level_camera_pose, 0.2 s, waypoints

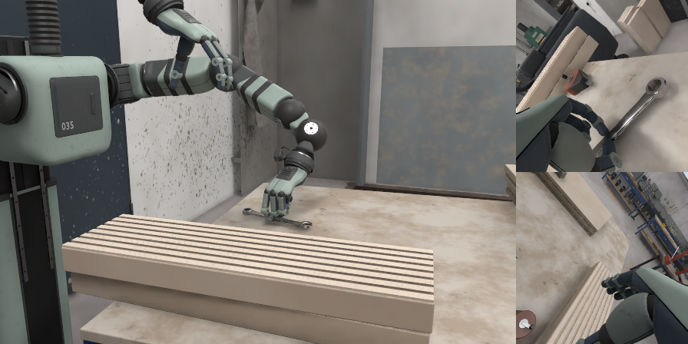R -93 37 768, 0 100 0, 92 0 -40, 81, tips 13 -10 103, 18 89 104, 3 90 105, -11 90 102. L 35 329 938, -6 100 -5, 61 8 79, 4, tips 15 -27 90, 17 -47 93, 5 -38 52, -9 -36 47. Camera 1152, 0 23 97, 100 1 0
R477509442500600500592500460081t500500500i500500500m500500500r500500500 L509582484494600495561508579004t500500500i500500500m500500500r500500500

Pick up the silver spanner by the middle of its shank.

L509584484494600495561508579000t500494498i501507495
